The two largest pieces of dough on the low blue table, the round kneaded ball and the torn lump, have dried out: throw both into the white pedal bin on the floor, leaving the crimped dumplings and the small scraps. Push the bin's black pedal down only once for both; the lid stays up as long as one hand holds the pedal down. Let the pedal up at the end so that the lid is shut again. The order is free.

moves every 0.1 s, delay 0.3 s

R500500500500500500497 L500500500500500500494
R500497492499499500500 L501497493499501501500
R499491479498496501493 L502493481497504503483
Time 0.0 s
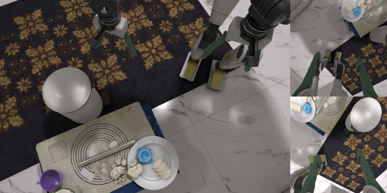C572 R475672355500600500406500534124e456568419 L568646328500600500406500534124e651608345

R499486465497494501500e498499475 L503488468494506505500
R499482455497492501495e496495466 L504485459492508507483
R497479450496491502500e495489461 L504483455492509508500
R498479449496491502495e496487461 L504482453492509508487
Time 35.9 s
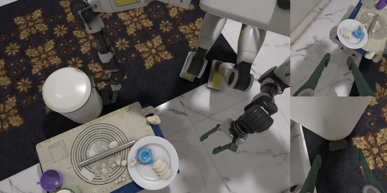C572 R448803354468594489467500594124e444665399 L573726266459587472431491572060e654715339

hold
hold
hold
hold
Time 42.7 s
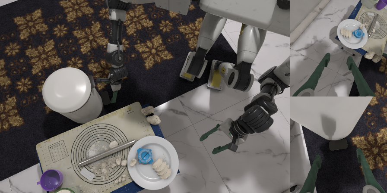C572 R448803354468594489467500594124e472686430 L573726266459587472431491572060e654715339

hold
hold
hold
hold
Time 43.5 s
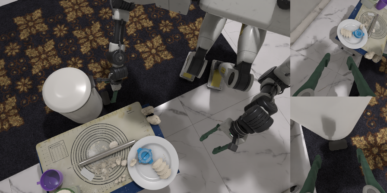C572 R448803354468594489467500594124e477688432 L573726266459587472431491572060e654715339

hold
hold
hold
hold
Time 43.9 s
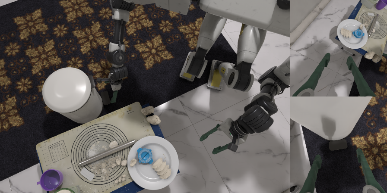C572 R448803354468594489467500594124e477688432 L573726266459587472431491572060e654715339

hold
hold
hold
hold
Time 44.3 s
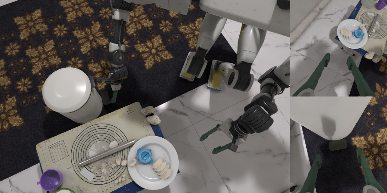C572 R448803354468594489467500594124e477688432 L573726266459587472431491572060e654715339

hold
hold
hold
hold
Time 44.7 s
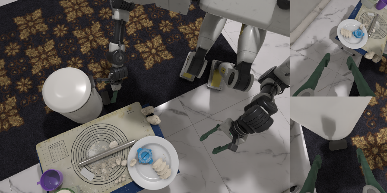C572 R448803354468594489467500594124e477688432 L573726266459587472431491572060e654715339

hold
hold
hold
hold
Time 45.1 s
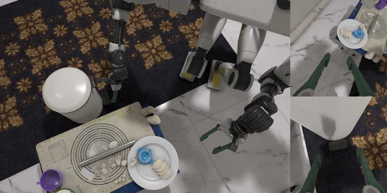C572 R448803354468594489467500594124e477688432 L573726266459587472431491572060e654715339

hold
hold
hold
hold
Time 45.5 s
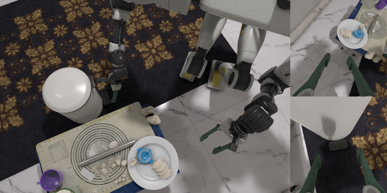C572 R448803354468594489467500594124e477688432 L573726266459587472431491572060e654715339

R494509498 L491503506499501500503
R488519496 L480507512499503499506
R485528494 L471511517499504498500
R483532493 L465512520500504499505
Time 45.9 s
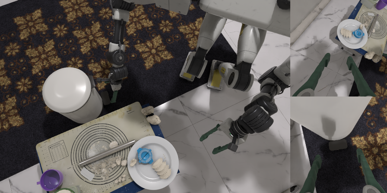C572 R447803354468594489467500594124e477688432 L573726267459587471431491572060e654715339

R485531495 L463514522500505499500
R489527497 L462513523500505499504
R493521498 L463513523500505499500
R496514498500500500460 L462513523500505499504
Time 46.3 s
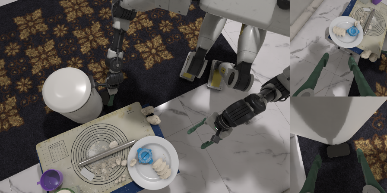C572 R440816351468594489467500594124e478694423 L560731275460587472435494576071e657715330

R499507500500500500460 L461512523500505499500
R502502500500500500460 L461512523500505499504
R510500504500500500460 L462512523500505499500
R520500508500500500460 L462512523500505499504
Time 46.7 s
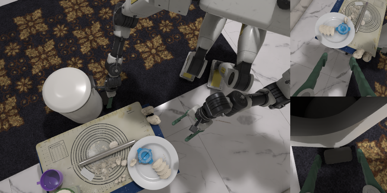C572 R438824351468594489467500594121e480698415 L543738284461588474440497580079e651713320

R532500513500500500490e507497517 L462512523500505499500
R540500516500500499490 L465512522500505499500
R526500510500500499490 L478507514
R510500503 L492501505
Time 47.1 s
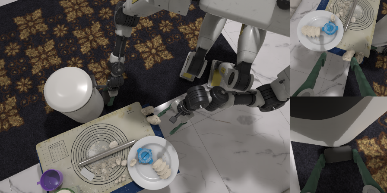C572 R442824352467594488467500594094e481698417 L527744294462589476445499584087e640709316

Le499500497
R508500503 L497501502500501500500
R523500509 L490504506500502499500
R539500514 L486504509
